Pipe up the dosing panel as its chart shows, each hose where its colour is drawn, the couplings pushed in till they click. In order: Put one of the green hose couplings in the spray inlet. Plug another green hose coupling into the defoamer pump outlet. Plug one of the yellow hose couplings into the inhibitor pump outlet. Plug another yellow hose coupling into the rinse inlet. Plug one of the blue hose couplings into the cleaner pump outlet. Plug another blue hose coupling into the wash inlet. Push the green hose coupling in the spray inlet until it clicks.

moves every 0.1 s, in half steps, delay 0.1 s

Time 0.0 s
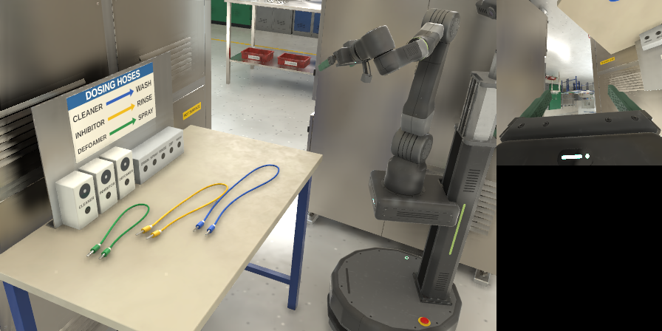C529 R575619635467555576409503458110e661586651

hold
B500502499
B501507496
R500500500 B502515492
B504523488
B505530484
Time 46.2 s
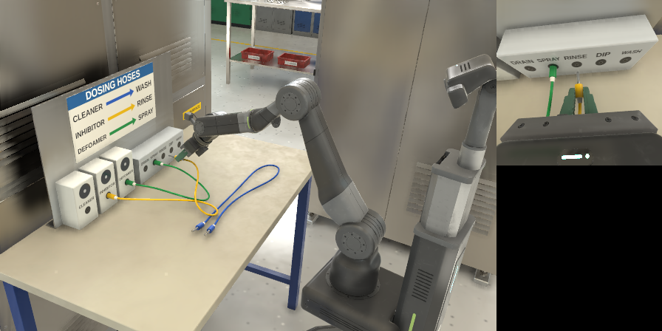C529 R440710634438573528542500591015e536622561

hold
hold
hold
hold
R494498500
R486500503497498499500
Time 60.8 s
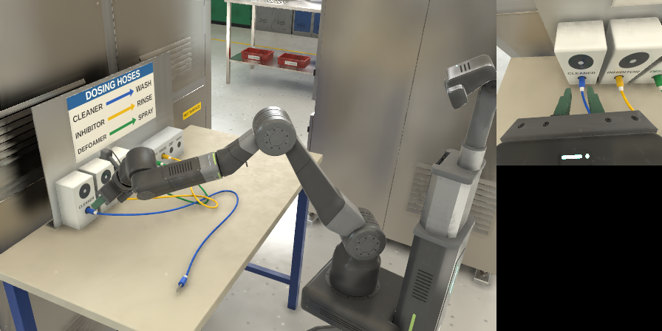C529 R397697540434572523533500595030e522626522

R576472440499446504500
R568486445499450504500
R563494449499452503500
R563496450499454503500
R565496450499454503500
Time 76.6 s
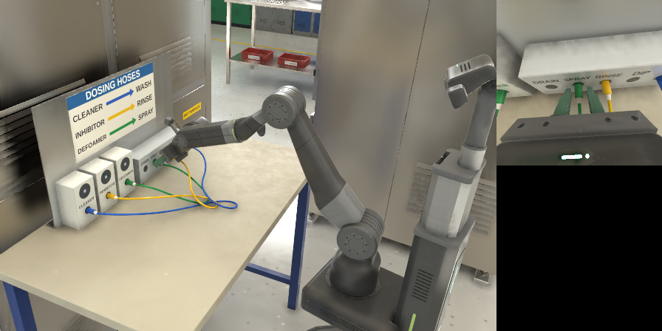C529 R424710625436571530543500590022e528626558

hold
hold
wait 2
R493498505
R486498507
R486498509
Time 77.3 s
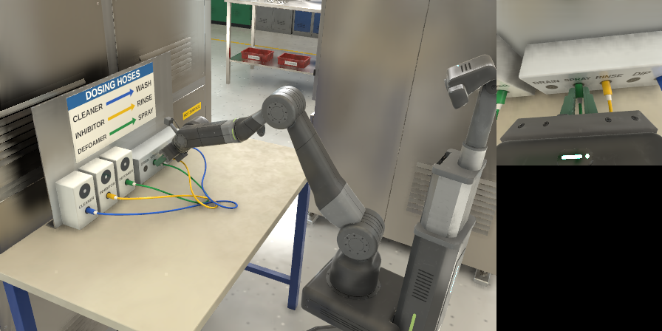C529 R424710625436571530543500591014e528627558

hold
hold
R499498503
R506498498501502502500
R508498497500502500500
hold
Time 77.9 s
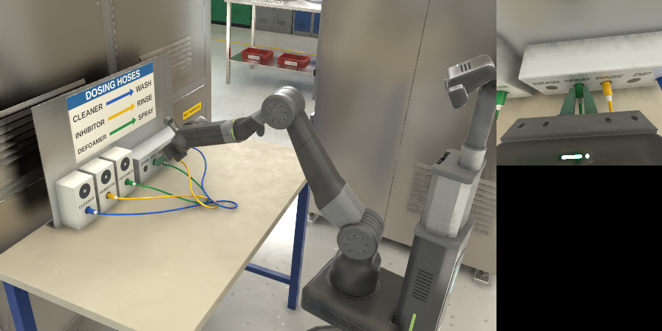C529 R424710625436571530543500590014e528627558

hold
R506498498499500498516
hold
hold
hold
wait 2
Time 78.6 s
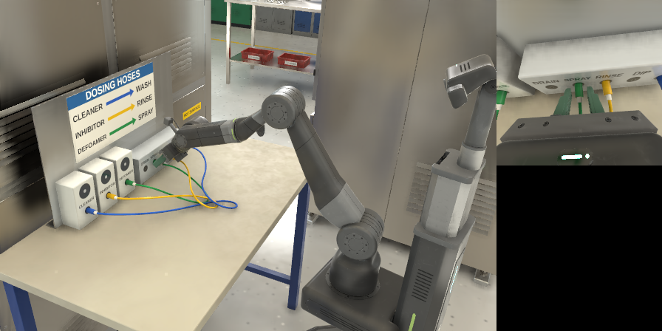C529 R425710625437571530543500590030e528626558

R513488494
R533468484
R555448475
R567436468
R572430464
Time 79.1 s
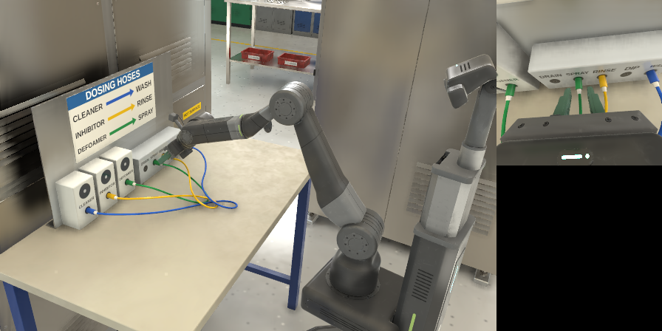C529 R431704622437572530543500590030e535621555

R574428464
R574428464
R572430464
R565438467
R552448473
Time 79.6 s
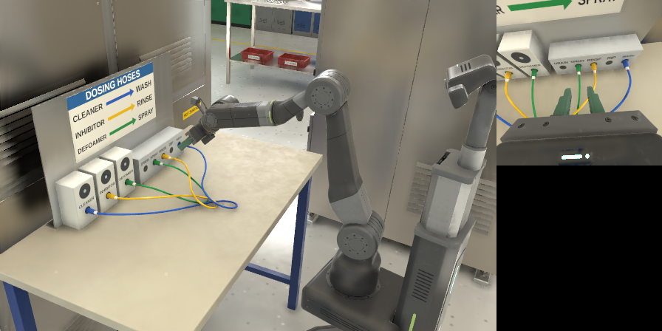C529 R453683612437571530543500590030e561608542

R535466484
R516486492
R504498499
hold
hold
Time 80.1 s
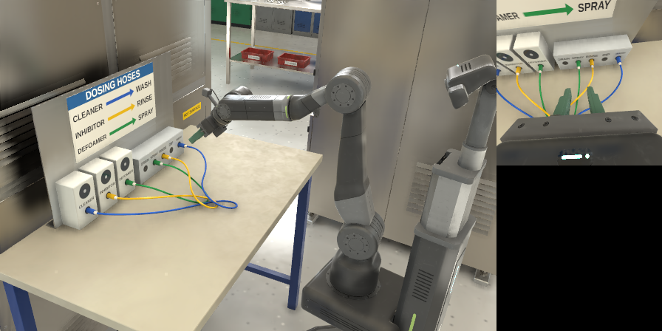C529 R459677609437572530543500590030e567606540

hold
hold
hold
hold
hold
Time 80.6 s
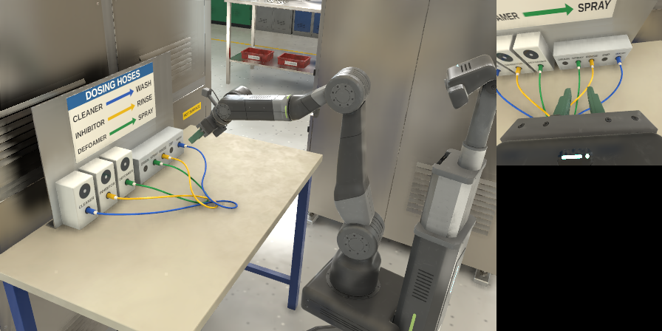C529 R459677609437572530543500590030e566606540

hold
hold
hold
hold
hold
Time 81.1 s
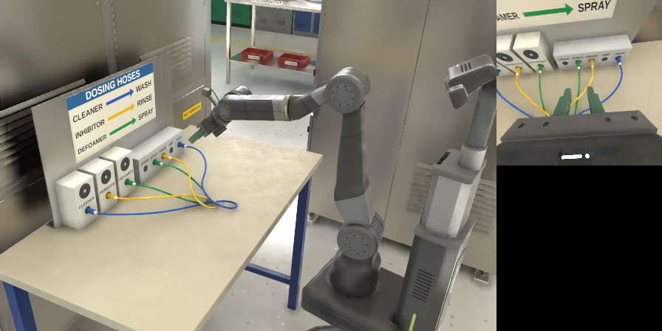C529 R459677609437572530543500590030e566606540

done
